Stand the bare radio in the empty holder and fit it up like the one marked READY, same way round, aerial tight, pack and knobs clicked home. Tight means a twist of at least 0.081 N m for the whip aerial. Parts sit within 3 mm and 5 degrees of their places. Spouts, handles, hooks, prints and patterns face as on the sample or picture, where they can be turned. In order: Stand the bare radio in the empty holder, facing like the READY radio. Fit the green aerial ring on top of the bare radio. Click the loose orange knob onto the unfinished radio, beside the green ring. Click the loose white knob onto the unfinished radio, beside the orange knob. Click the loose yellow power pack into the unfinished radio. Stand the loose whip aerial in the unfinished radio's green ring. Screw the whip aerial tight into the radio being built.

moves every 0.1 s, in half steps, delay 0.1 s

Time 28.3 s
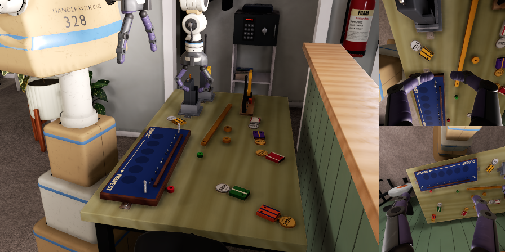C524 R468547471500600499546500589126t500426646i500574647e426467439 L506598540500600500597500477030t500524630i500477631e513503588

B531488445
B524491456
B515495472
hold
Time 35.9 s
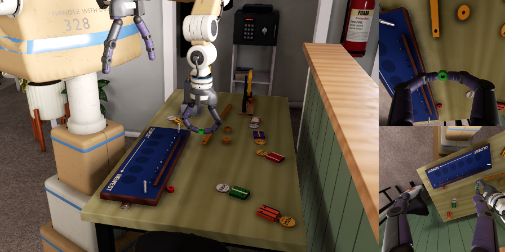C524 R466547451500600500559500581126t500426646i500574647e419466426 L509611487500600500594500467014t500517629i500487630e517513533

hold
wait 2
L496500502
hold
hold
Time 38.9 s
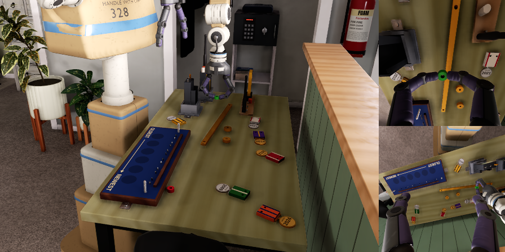C524 R488547522500600500550500587126t500426646i500574647e444466491 L527611561500600500597500477013t500517630i500487630e530513608

hold
L486486510
L473470523
L456452538500498500500
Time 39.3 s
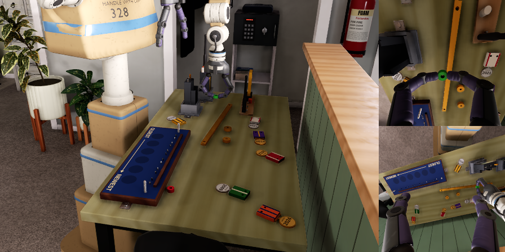C524 R488547522500600500550500587126t500426646i500574647e444466491 L525610562500600500597500477013t500517630i500487630e530513608

L443438551
L437430557500498500500e511448531
L433428559e504434527
L429434561502496501500e499440521
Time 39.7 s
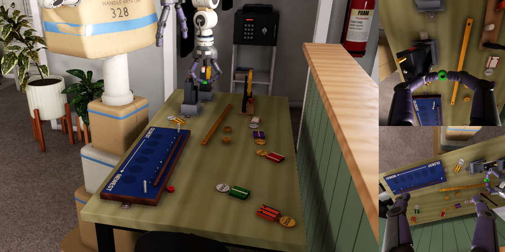C524 R488547522500600500550500587126t500426646i500574647e444466491 L514597572501600499598499478013t500517630i500487630e534505615

L430448560
L451480542
L471508526
L486516510
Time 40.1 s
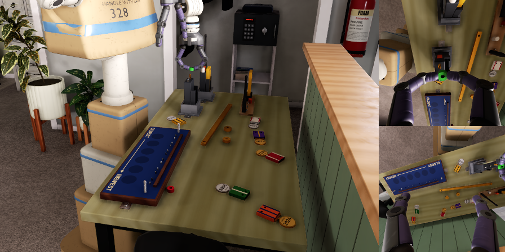C524 R488547522500600500550500587126t500426646i500574647e443467491 L503590582501600499598499480013t500517630i500487630e533496618

hold
hold
hold
hold
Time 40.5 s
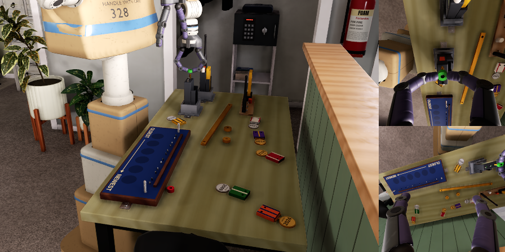C524 R488547522500600500550500587126t500426646i500574647e444467491 L502592583500600500598500480013t500517630i500487630e534498617

hold
hold
L498504503
L500512504
L498516503
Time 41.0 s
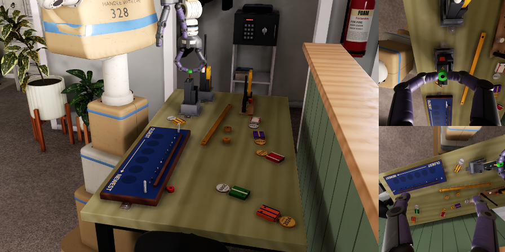C524 R488547522500600500550500587126t500426646i500574647e444467491 L502593583500600500598500480013t500517630i500487630e534498617

L499512502
L497512501
L497512501
L497514501
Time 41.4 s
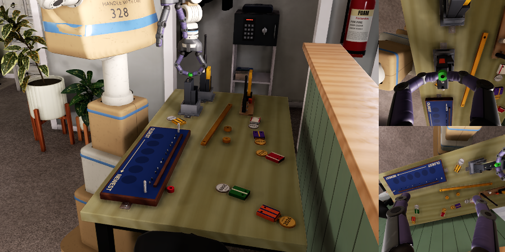C524 R488547522500600500550500587126t500426646i500574647e444467491 L502596583500600500598500480013t500517630i500487630e534501617

L499514502
hold
hold
L497498501
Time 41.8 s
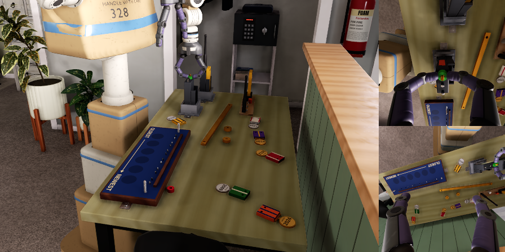C524 R488547522500600500550500587126t500426646i500574647e443467491 L502598584500600500598500480013t500516630i500487630e534503617

hold
Lt500498499i500504499
Lt500499500i500501500
Lt500501500i500499500
Lt500503500i500497500
Lt500505500i500495500
Lt500506501i500493500
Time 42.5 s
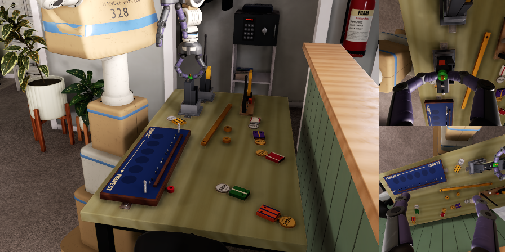C524 R488547522500600500550500587126t500426646i500574647e444467491 L502598583500600500598500480017t500519630i500485630e534503617

Lt500505500
Lt500501500i500495500
Lt500499500i500499500
L497490501t500498500
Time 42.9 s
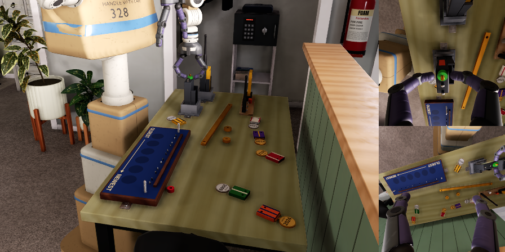C524 R488547522500600500550500587126t500426646i500574647e444467491 L502598583500600500598500480029t500523630i500478630e534504616

L497482501
L497470501
L499462502
L499472502
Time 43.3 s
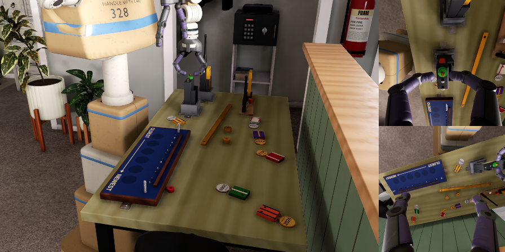C524 R488547522500600500550500587126t500426646i500574647e443467491 L502594583500600500598500480027t500522630i500479630e534501617

L499486502
hold
L497498501
hold
Lt500506506i500494506
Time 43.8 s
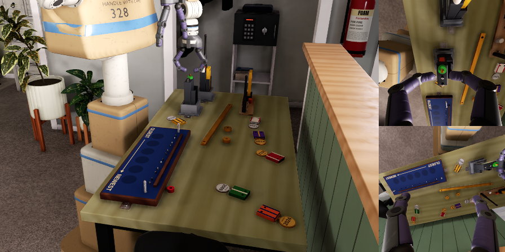C524 R488547522500600500550500587126t500426646i500574647e444467491 L502592583500600500598500480027t500522630i500479630e534499618

Lt500520514i500478515
Lt500538516i500460516
Lt500540510i500456509
Lt500531502
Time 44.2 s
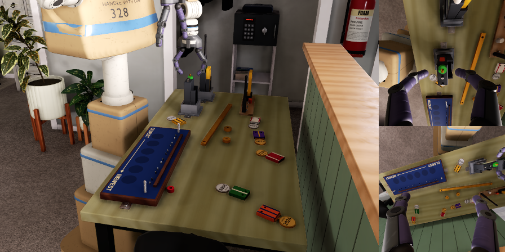C524 R488547522500600500550500587126t500426646i500574647e444467491 L502592583500600500598500480068t500542644i500457645e534499618

Lt500517498i500485498
hold
hold
L502480501500488500500t500495500i500506500
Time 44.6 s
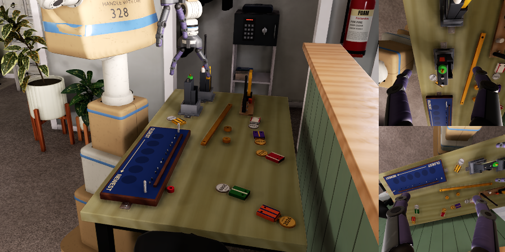C524 R488547522500600500550500587126t500426646i500574647e444467491 L502592583500600500598500480126t500574646i500427647e534499618

L509464504500474500500t500485500i500512500e494460513
L522462507500456500500t500487500i500512500e496450524
L535470508500442500500t500491500i500511500e503468533
L544484509500432500500t500495500i500512500e511492538
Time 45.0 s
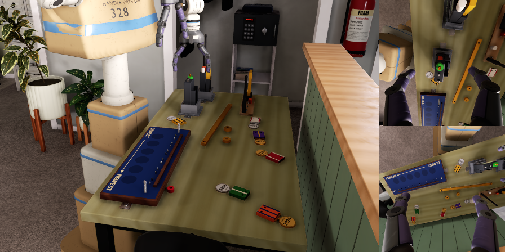C524 R488547522500600500550500587126t500426646i500574647e444466491 L504587584501600500600499497107t500562646i500438647e533492620

L547496512500432500500t500496500i500512500e514506538
L550504511500430500500t500495500i500511500e513512535
L549510513500430500500t500494500i500512500e510514528
L547514512498428499500t500492500i500512500e510518525
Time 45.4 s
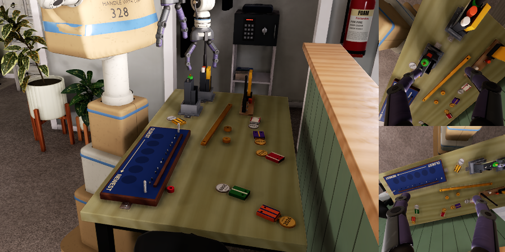C524 R488547522500600500550500587126t500426646i500574647e444467491 L515586586500600500589500545088t500555646i500451647e536492628

L547516512499428497500t500492500i500512500e513522528
L547518512501430498500t500492500i500512500e510526521
L548518510500428500500t500492500i500512500e509524520
L548518510500428500500t500492500i500512500
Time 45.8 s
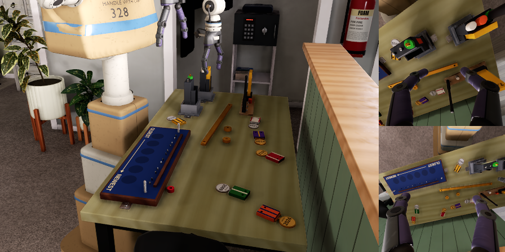C524 R488547522500600500550500587126t500426646i500574647e444466491 L525589588500600500556500583064t500546646i500465647e538496634

L548518510498430499500t500489500i500507500
L547520512499430497500t500488500i500506500
L547518512499428497500t500488500i500504500
L547518512500430500500t500491500i500501500
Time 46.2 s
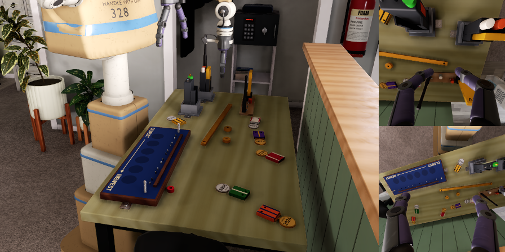C524 R488547522500600500550500587126t500426646i500574647e443466491 L536594590500600500508500600041t500533646i500476647e540501638

L546518511500430500500t500497499i500507498
L547518509501430498500t500495500i500501500e503520502
L547520509499430497500t500497499i500504499e501516498
L547520509499430497500t500497500i500498501
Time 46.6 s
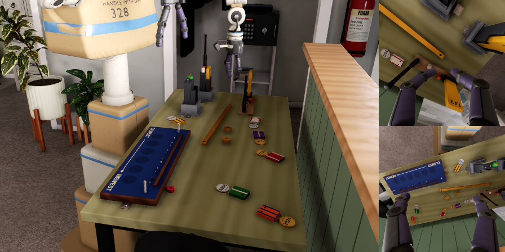C524 R488547522500600500550500587126t500426646i500574647e443466491 L546598593500600501457499590028t500525646i500481646e540506640

L547522512498430499500
L546524511500430500500
L546528511500430500500i500499500
L544532509499430497500
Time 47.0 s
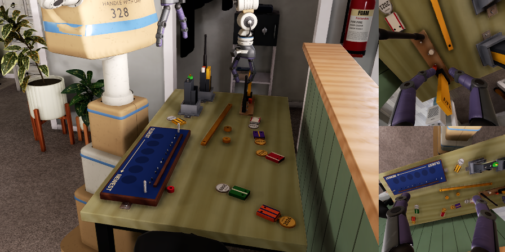C524 R488547522500600500550500587126t500426646i500574647e443466491 L557604595499600500419499558026t500522646i500479647e541510640

L539536509499436497500
L524538506499456497500
L511536502501474498500
L502522501501488498500
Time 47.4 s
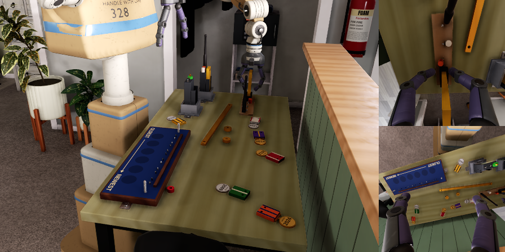C524 R488547522500600500550500587126t500426646i500574647e443466491 L565612596500600500402500518027t500522646i500479647e540518638

hold
hold
hold
hold
hold
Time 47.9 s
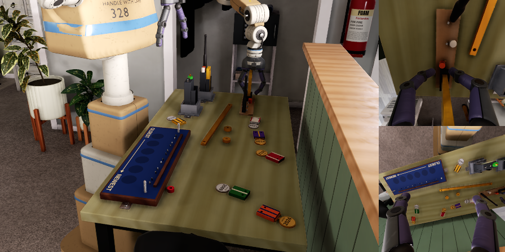C524 R488547522500600500550500587126t500426646i500574647e443466491 L566615596500600501401500513027t500522646i500479647e540520637

hold
L496496500
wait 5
L497512498
L497528498
L496534500499500502500
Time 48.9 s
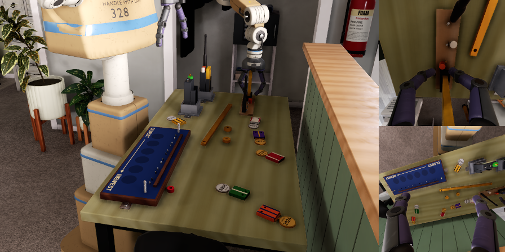C524 R488547522500600500550500587126t500426646i500574647e443466491 L566617596500600501401500513027t500522646i500479647e540521636

L497528501
L497516501
L494504501
hold
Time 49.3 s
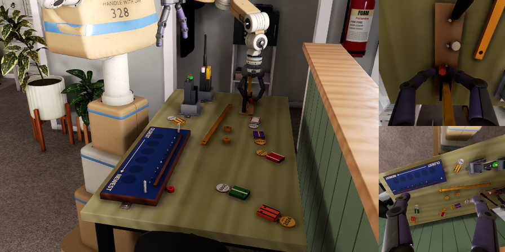C524 R488547522500600500550500587126t500426646i500574647e443466491 L566622596499600500401499513027t500522646i500479647e539525634

hold
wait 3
Lt500495500i500505500
hold
Lt500495500i500505500
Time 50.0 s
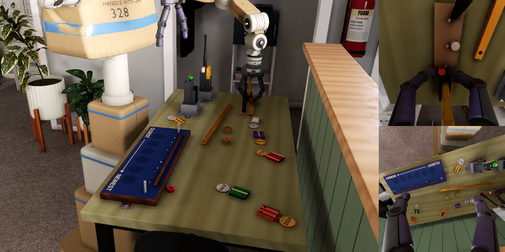C524 R488547522500600500550500587126t500426646i500574647e443466491 L565622596499600500401499513022t500520646i500481647e539525635

Lt500495500i500505500
Lt500495500i500505500
Lt500495500i500505500
Lt500498499i500505498
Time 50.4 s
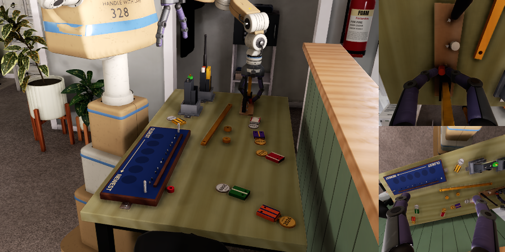C524 R488547522500600500550500587126t500426646i500574647e443466491 L565622596499600500401499513013t500514646i500485647e539525635

Lt500493497i500512495
Lt500489494i500519491
Lt500487494
L496486500501502498500t500487494i500519491
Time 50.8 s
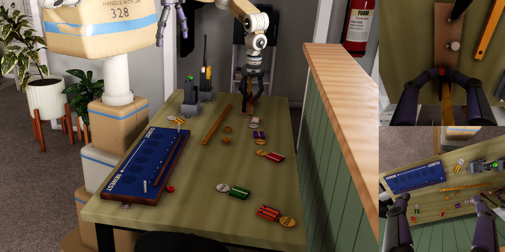C524 R488547522500600500550500587126t500426646i500574647e443466491 L566622596499600500401499513010t500513646i500487646e539525635

L496470500501506498500
L491448499500518500500
L479432496500538500500
L467426493500556500500
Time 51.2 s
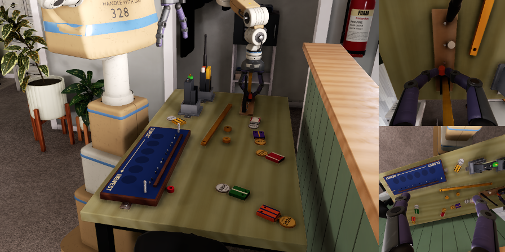C524 R488547522500600500550500587126t500426646i500574647e443466491 L565616596500600500402500522010t500513645i500487646e540522636

L457434489500564500500
L451446487500568500500e503454502
L449458486502568501500
L448464485502568501500
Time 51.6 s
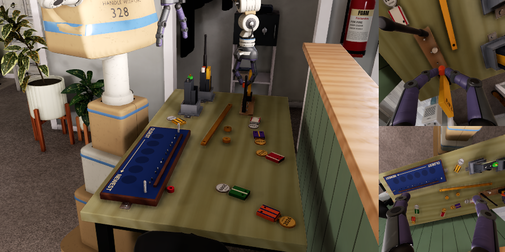C524 R488547522500600500550500587126t500426646i500574647e444466491 L556603594501600500422501563010t500513645i500487646e541512640

L448470485502566501500
L449472486500566500500
L447474487500568500500
L448476488502566501500
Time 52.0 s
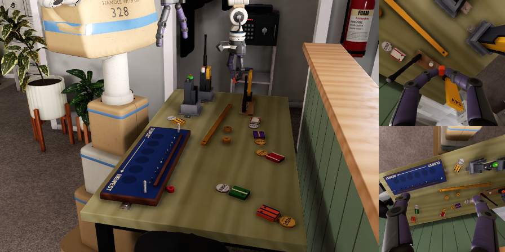C524 R488547522500600500550500587126t500426646i500574647e444466491 L546598591501600500461501592010t500513645i500487646e540506639

L447478487502568501500
L448478485502568501500e494474480
L449478486500566500500
L448476485500568500500
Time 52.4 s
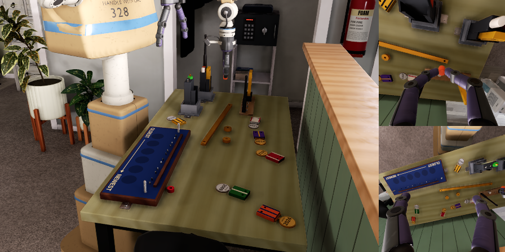C524 R488547522500600500550500587126t500426646i500574647e444466491 L536594588501600500509500600010t500513645i500487646e540502636

L448476485502568501500
L447478487502568501500
L449478486502566501500
L449480486500566500500
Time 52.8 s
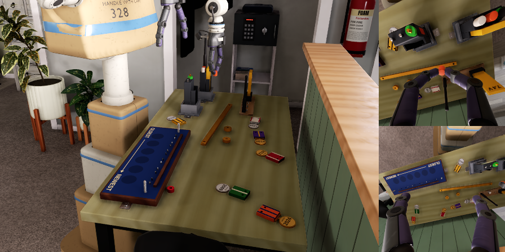C524 R488547522500600500550500587126t500426646i500574647e444466491 L525589585501600500555499583010t500513645i500487646e538498632

L449480486500566500500e486478470
L447480487500568500500
L448480488502566501500
L447482487502568501500
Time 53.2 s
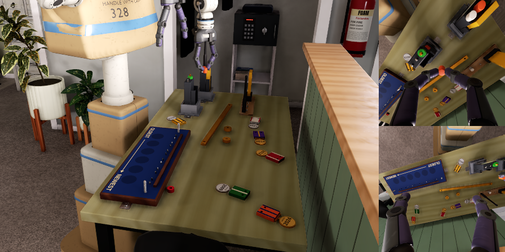C524 R488547522500600500550500587126t500426646i500574647e444466491 L515586582502600500588499548010t500513645i500487646e535493626

L448486485502568501500
L449492486500566500500
L451496487500562500500
L461506491500552500500
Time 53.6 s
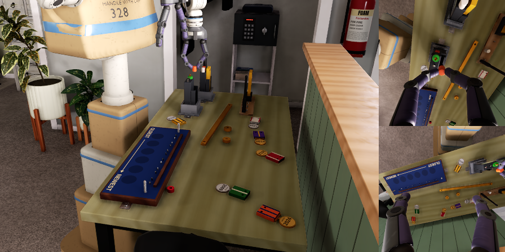C524 R488547522500600500550500587126t500426646i500574647e444466491 L505584579501600500600499502010t500513645i500487646e532490619

L474520495500536500500e490508475
L488522500502518501500
L496510500
hold
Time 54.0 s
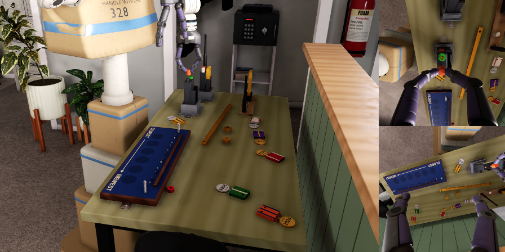C524 R488547522500600500550500587126t500426646i500574647e444466491 L501587578501600501598499479010t500513645i500487646e530491613

hold
L496498502498500499500
hold
hold
hold
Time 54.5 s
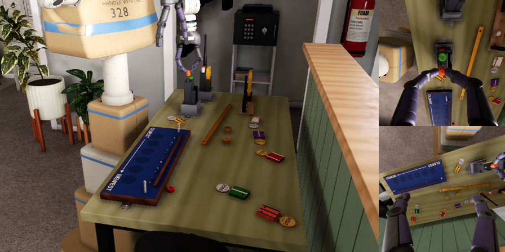C524 R488547522500600500550500587126t500426646i500574647e444466491 L500587578501600500598499479010t500513645i500487646e530492613

hold
L499498502
L501498503
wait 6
L499506502
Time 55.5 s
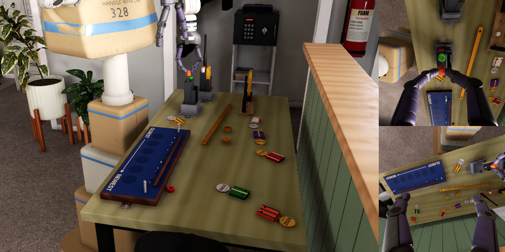C524 R488547522500600500550500587126t500426646i500574647e444466491 L501587578501600500598499479010t500513645i500487646e530492613

L499514502
L499516502
L499512502
hold
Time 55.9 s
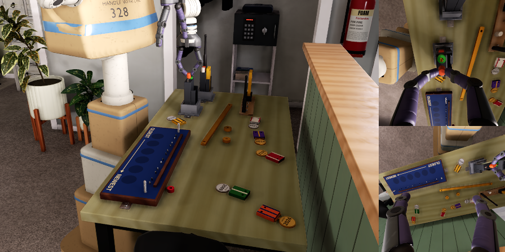C524 R488547522500600500550500587126t500426646i500574647e444466491 L501590578501600500598499479010t500513645i500487646e530494613

hold
hold
L497504501t500480490i500531483
L497512501t500470482i500543469
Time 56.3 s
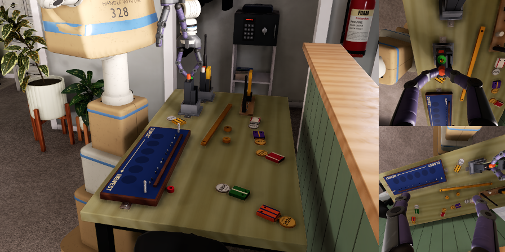C524 R488547522500600500550500587126t500426646i500574647e444466491 L501591578501600500598499479010t500513645i500487646e530495613

L499514502t500468481i500544467
L499514502
L498520503t500469481i500544468
L498524503
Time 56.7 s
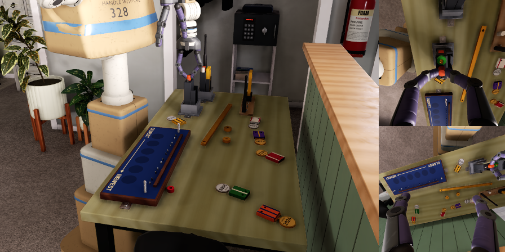C524 R488547522500600500550500587126t500426646i500574647e444466491 L501593578502600500598498479008t500513645i500488645e531496612

L498522503
hold
Li500543471
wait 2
L498508503
